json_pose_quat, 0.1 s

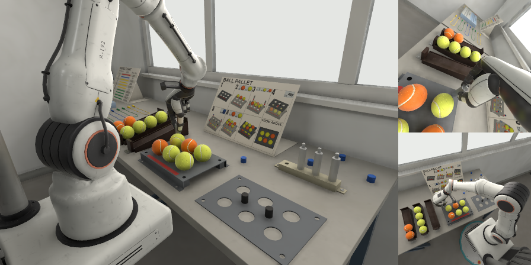R 546 257 98, 0 0 -100, 32 95 0, 6, tips 22 46 176, 22 83 178, 9 64 89, -14 61 79, -31 59 72. Base. Camera -85 -450 436, 69 63 -37, 66 -75 -4
{"arm": {"position": [0.546, 0.257, 0.098], "rotation": [0.000, 0.161, 0.987, -0.002], "gripper": 0.006, "thumb": [0.022, 0.046, 0.176], "index": [0.022, 0.083, 0.178], "middle": [0.009, 0.064, 0.089], "ring": [-0.014, 0.061, 0.079], "little": [-0.031, 0.059, 0.072]}, "base": [0.000, 0.000, 0.000]}

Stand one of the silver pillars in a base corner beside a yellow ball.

{"arm": {"position": [0.547, 0.256, 0.098], "gripper": 0.000, "thumb": [0.022, 0.049, 0.175], "index": [0.022, 0.080, 0.177], "ring": [-0.015, 0.062, 0.079], "little": [-0.030, 0.059, 0.072]}}
